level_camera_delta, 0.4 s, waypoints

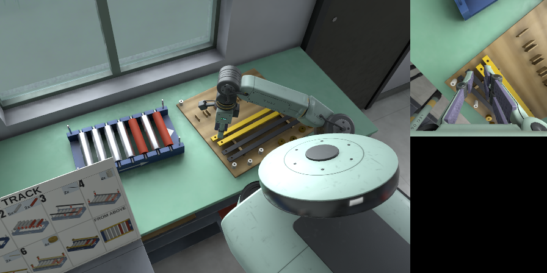R 107 973 722, -1 100 0, 9 0 100, 21. Base. Camera 1083, 4 81 58, 100 -5 0

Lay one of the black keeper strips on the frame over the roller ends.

R593515496500446500500 B500500500
